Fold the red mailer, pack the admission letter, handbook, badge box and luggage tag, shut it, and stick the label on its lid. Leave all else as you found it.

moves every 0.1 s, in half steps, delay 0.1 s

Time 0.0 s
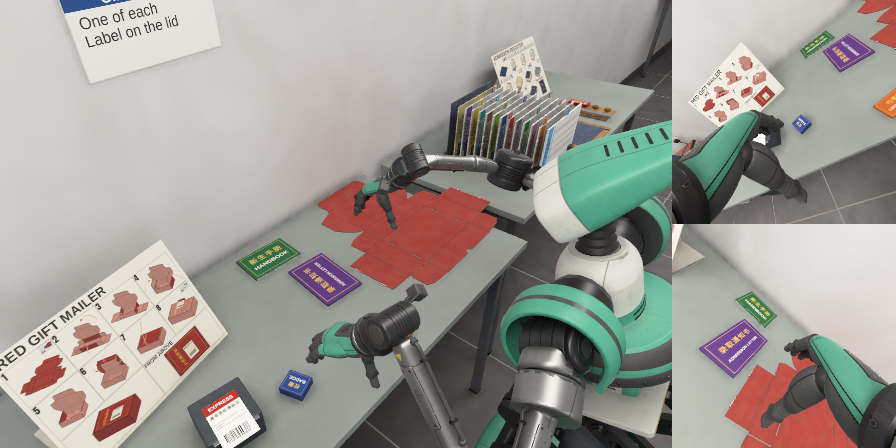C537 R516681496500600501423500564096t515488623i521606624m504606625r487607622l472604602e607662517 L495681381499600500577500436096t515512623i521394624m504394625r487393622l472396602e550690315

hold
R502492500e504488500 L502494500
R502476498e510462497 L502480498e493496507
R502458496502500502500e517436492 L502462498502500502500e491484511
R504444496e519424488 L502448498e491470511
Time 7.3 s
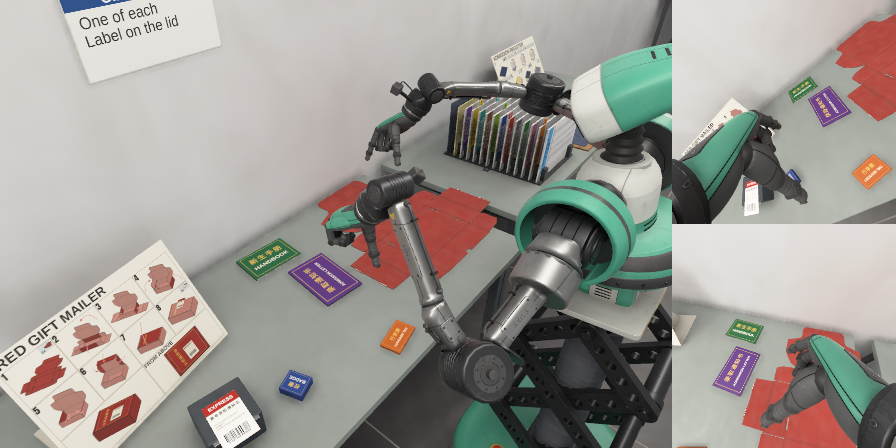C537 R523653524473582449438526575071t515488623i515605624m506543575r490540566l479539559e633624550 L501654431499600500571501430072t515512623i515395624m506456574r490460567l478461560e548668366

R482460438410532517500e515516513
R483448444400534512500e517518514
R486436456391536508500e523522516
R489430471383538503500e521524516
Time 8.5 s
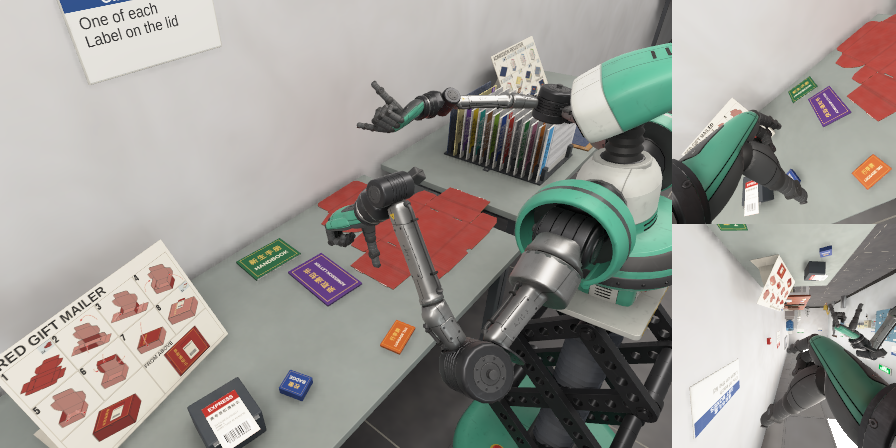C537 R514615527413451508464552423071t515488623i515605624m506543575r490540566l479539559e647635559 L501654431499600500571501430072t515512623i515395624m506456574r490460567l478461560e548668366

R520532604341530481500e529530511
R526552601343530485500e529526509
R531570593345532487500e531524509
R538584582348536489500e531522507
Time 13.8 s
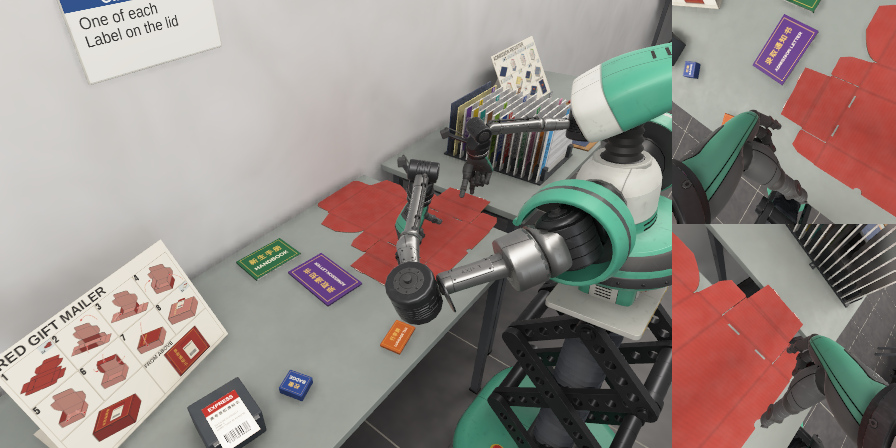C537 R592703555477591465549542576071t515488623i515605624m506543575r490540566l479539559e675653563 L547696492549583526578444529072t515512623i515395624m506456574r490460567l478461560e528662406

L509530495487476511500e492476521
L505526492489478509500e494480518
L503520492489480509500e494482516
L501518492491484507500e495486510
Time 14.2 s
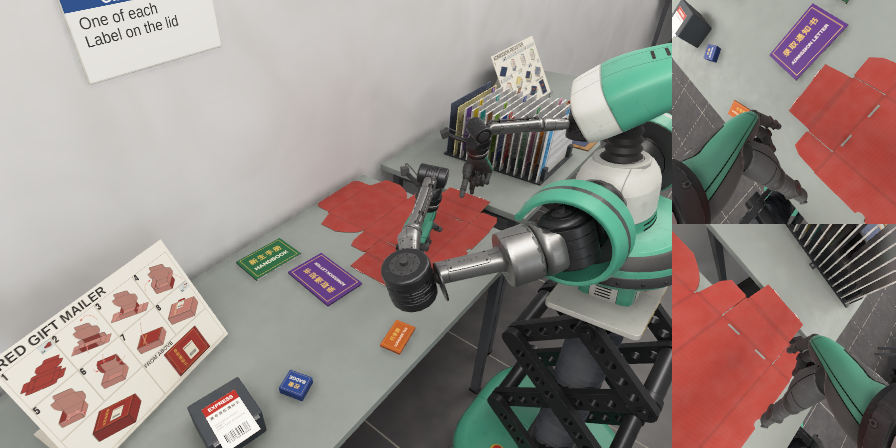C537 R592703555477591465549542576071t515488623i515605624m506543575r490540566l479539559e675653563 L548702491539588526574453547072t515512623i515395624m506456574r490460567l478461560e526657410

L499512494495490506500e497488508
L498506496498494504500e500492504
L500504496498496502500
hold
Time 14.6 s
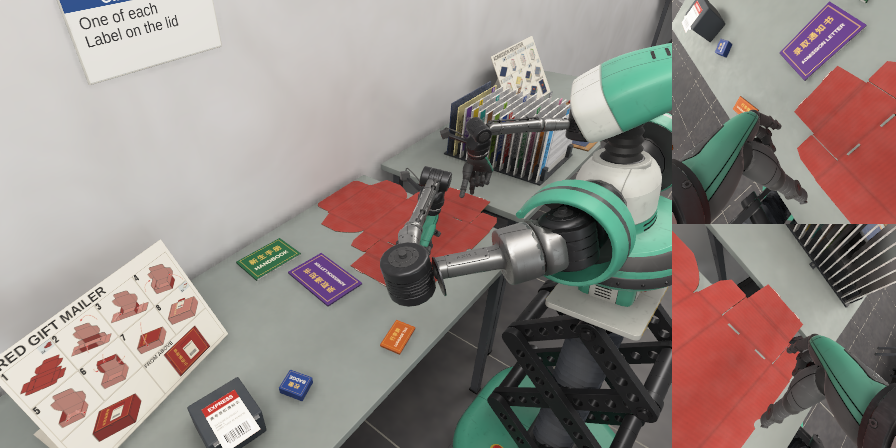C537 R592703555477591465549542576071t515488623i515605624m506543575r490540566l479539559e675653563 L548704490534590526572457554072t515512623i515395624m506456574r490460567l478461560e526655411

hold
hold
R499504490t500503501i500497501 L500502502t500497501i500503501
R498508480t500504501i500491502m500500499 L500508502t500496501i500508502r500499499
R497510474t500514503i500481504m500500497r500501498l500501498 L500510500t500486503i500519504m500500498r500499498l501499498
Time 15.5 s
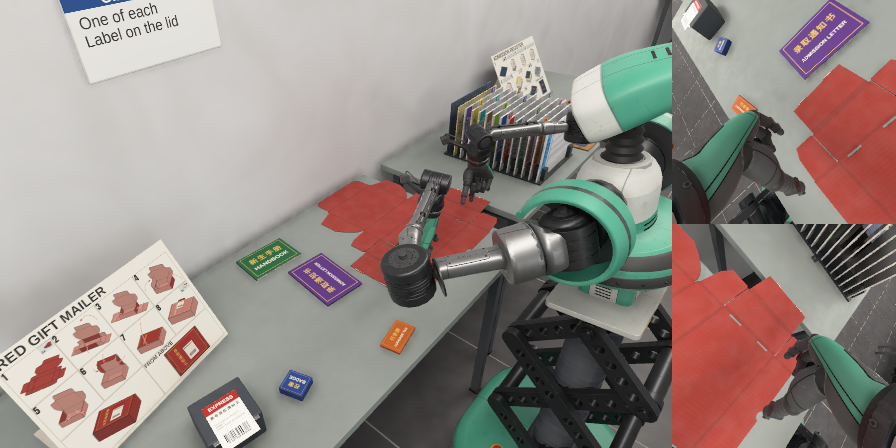C537 R591706549477591465549542576057t515496625i515594626m506544574r490540565l478539559e674655562 L548707490534591526572457555057t515504625i515407626m507456574r490460566l479461559e526656412

R496510476t500506500i500495500 L500510500500500502500t500496500i500505500
R494510475i500495500 L500510500t500495500i500505500
R494510475498502500500t500506500i500496500 L500510500t500493500i500504500
R497512474i500495500 L500510500t500496500i500505500
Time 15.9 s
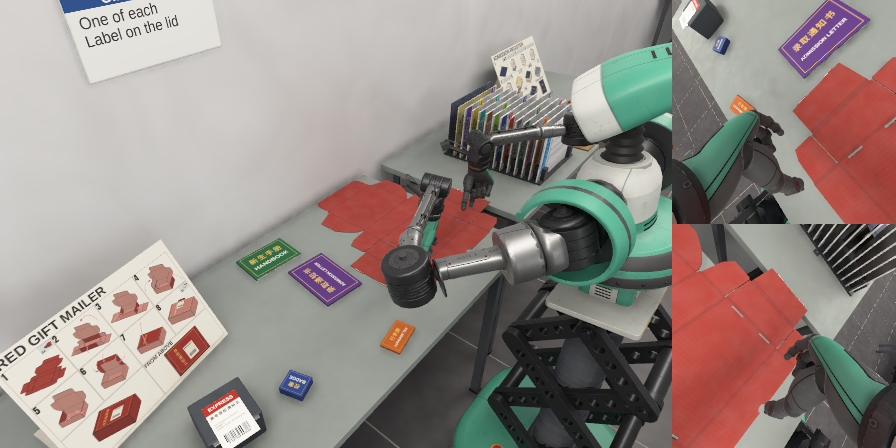C537 R590708544477591465549542576049t515502625i515589625m506543574r490541566l478539560e672657562 L548709490533591525573458555050t515498625i515411625m506456574r490460566l479461560e526657412

R497512474t500506500i500495500 L500512500t500494500i500505500
R496514476t500509500i500495500e492502499 L502516500i500505500
R496518476t500511500i500495500 L502518500t500494500i500505500
R496530476t500509500i500495500 L500522500t500491500i500505500
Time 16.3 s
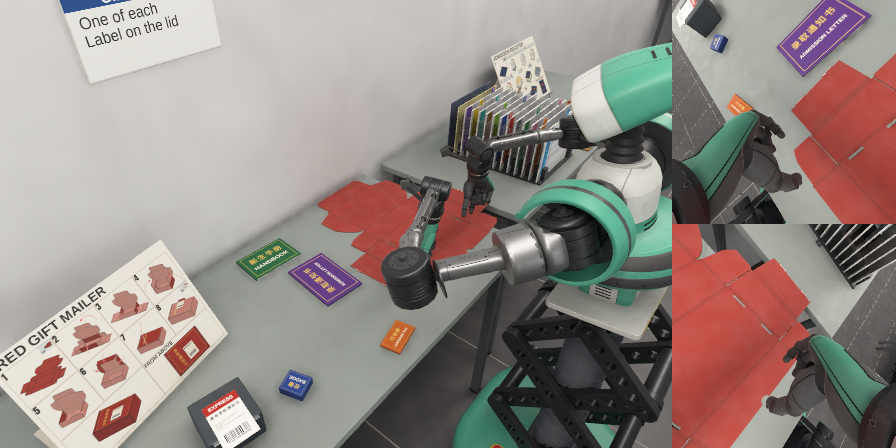C537 R590711539477591464550543576038t515510625i515583625m506543574r490541566l478539560e669658561 L548712490533591525572458555040t515492625i515417625m506456574r490460566l479461560e526658412

R498546478t500502500i500495500 L500530500t500491500i500505500
R499558486t500502500i500495500 L500546502t500497500i500505500
R501562494t500505499i500493499m500500499l501500499 L502558502t500498500
R500550500t500501500i500498500m500501500l501500500 L502554500t500495499i500507499m500500499r500500499
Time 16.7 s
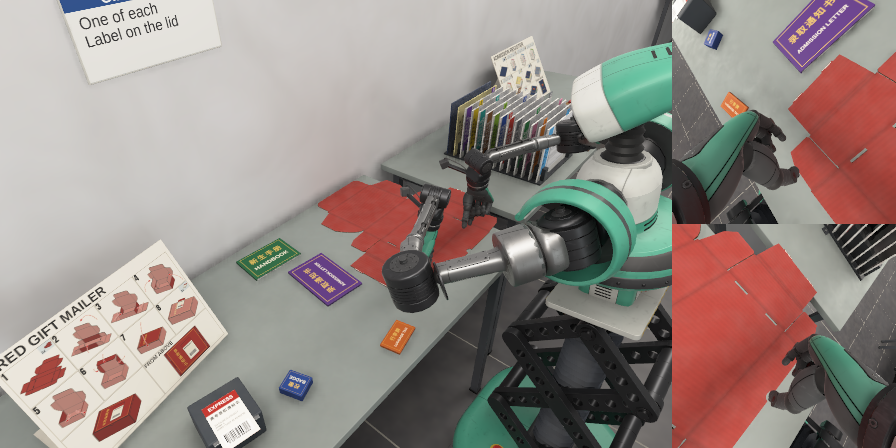C537 R589719535477591464550543576028t515517625i515577626m506543574r490541566l478539560e668662560 L548719490533591525572458555028t515483625i515423626m506456574r490460566l479461560e527660412

R500534500m500500501 L502542500t500499500i500501500m499500500r500500499
R500524500m500500501 L500528500m500500501r499500500e500504502
R502518500 L500522498t500501500m500500501r500500501
R500510500
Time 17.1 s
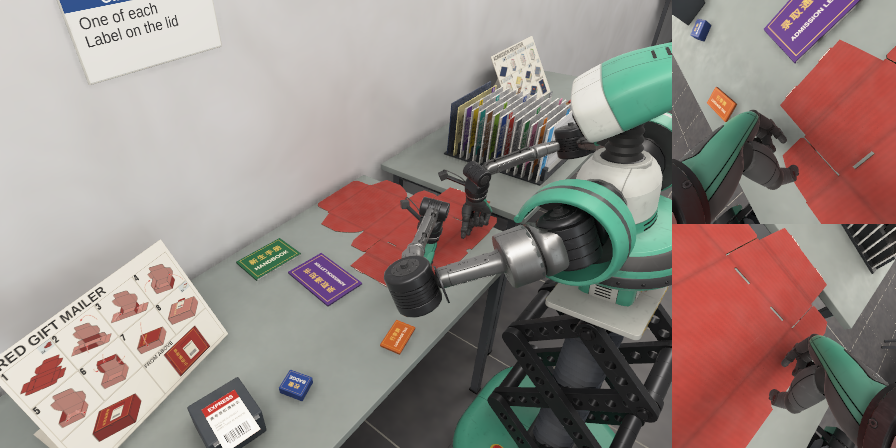C537 R589728535477590464550543576026t515518625i515575625m506543575r490541566l479539560e668665559 L548728491534591525572458555025t515481624i515426625m506456574r490460566l479461560e528663412

Ri500502500 L500504500
R498506498
Ri500503501
Ri500504501 Li500498500
R498512498 L504500504
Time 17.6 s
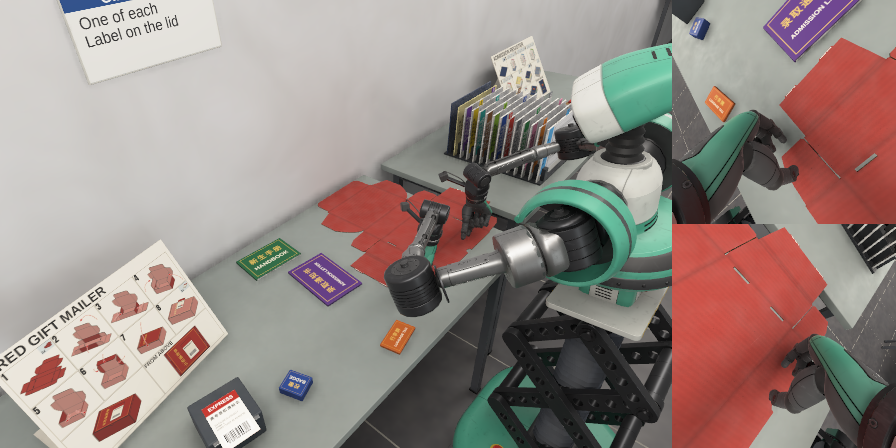C537 R589728535477591465550542576025t515518625i515573625m506543575r490541566l479539560e668666558 L548729490533591525573458555025t515481624i515426625m506457575r490460567l479461560e528663412

R498518498i500505501 L507498509i499498500
R498518498i500506501 L513498515i499498500
Ri500508502 L514500517
Ri500510502 L512500517i500501500
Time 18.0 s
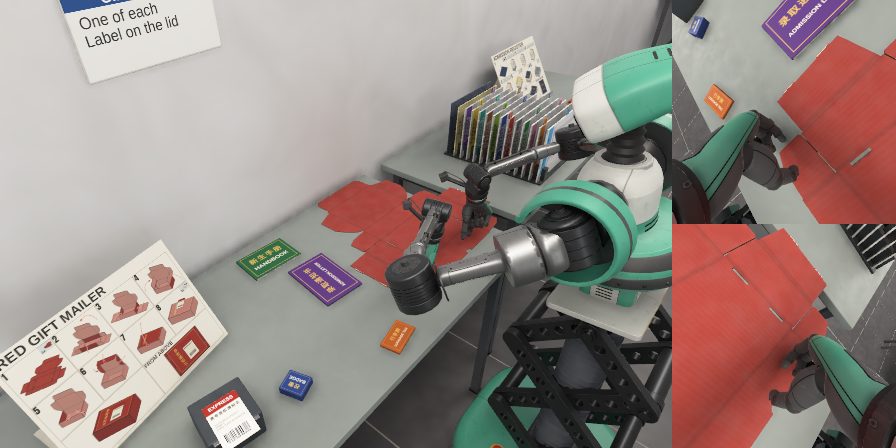C537 R589729535477591466550541576024t515518625i515570624m506543575r490541566l479539560e668666558 L550729492533591525573458555026t515481624i515424625m506456575r490460567l479461560e528664414

R497516494i500511502 L509500515
Ri500512502 L505500511
R497516494496498502500i500513502
Ri500514502 L502502504i501503500
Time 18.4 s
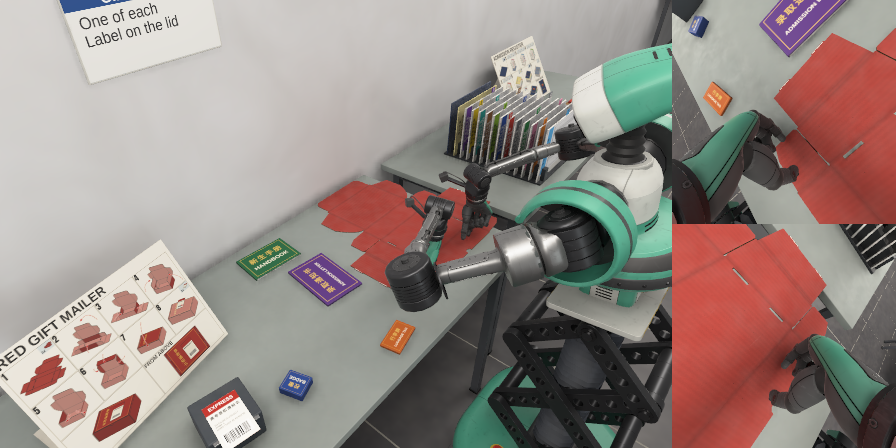C537 R589729535477591466550541576024t515518625i515571625m506543575r490541566l479539560e668666558 L552729494533591525572459555027t515481624i514422625m506456575r490460567l479461560e529665417

Ri500514502 Li501504500
Ri500515502
Ri500516502 L503502506i501505500
Ri500516501 L505502509
Ri500517501 Li501506500
L503504508i501508499
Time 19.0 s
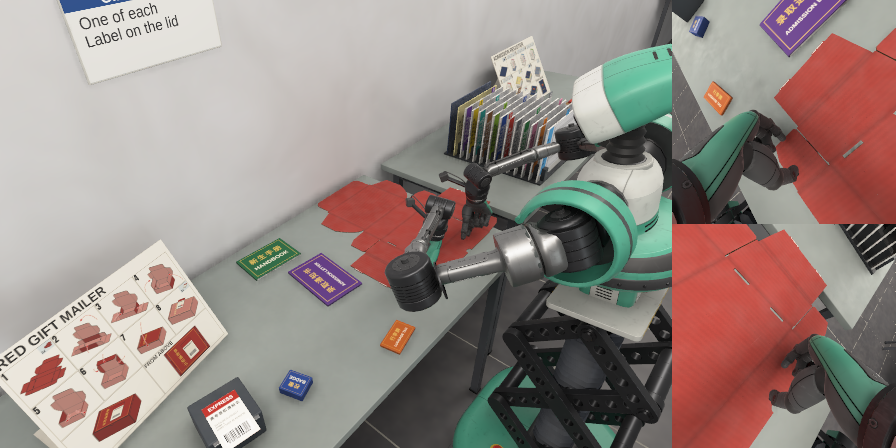C537 R589728535477591466550541576025t515518625i515572625m506543575r490541566l479539560e668666558 L552728494533591525573459555027t515481624i515421626m506456575r490460567l479461560e529665418

Ri501517501
Ri501518501 Li502509499
Ri501518500 Li502510499
Ri500519500 L505500509i502511499
L505496511
L505490511i502512499
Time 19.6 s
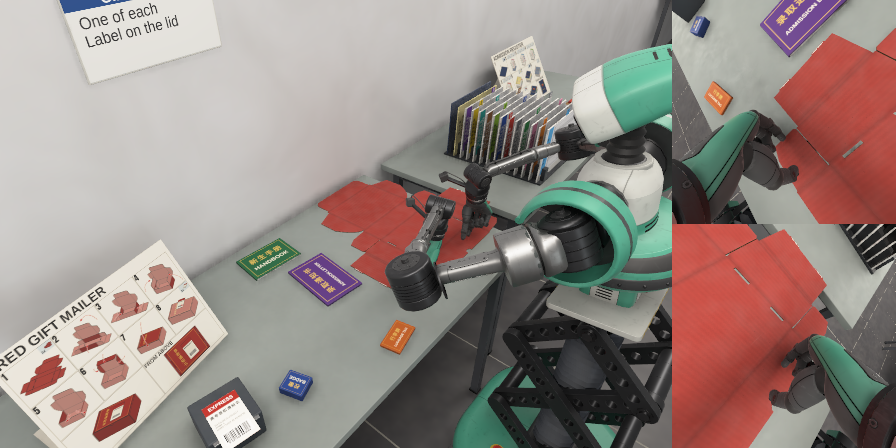C537 R589728535477591466550541576025t515518625i515573625m506543575r490541566l479539560e668666558 L552728494532591525572459556027t515481624i515421625m506456575r490460567l479461560e529665418

Ri500519501 L505486511502502498500i502514499
L507480511i502515499
Ri500520501 L509478513i502516498
L510476517i503517498
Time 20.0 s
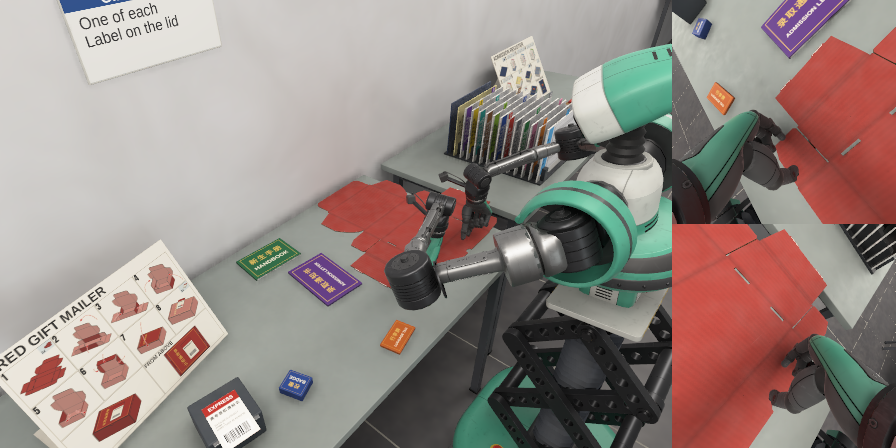C537 R589728535477591466550541576025t515518625i515574625m506543575r490541566l479539560e668666558 L552726495533591525573459555028t515481624i514420626m506456575r490460567l479461560e529664419

L514474519i503518497
L518472522i503520497
Ri501519500 L514470521i500501500
L514466521i498490502e500486524
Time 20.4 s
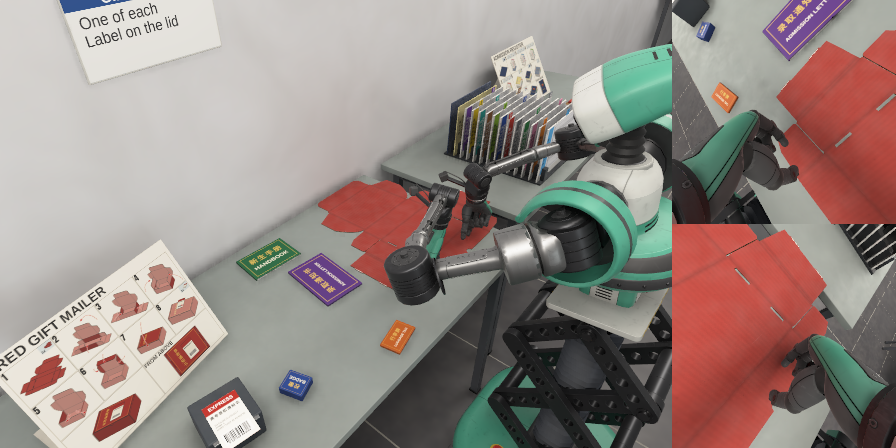C537 R589728535477591466550541576025t515518625i515574626m506543575r490541566l479539560e668666558 L555720497533591525573458555020t515481624i517437623m506456575r490460567l479461560e529663421

Ri501521500 L510470517i498489501
Ri500522500 L483490486
R502516502 L456510458i499497500
R516486518e523482508 L460514460
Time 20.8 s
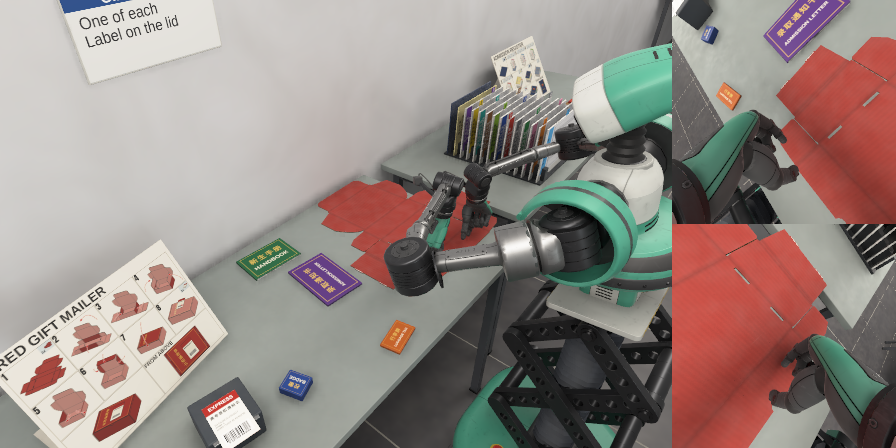C537 R589728535477591466549542576025t515518625i515574625m506543575r490541566l479539560e668666558 L555715497533591525573458555025t515481624i515426625m506456575r490460567l479461560e528661419

R533454535i500522499e547464517 L481506484
R553444557
R566454569i500489500
R573470575i500482501
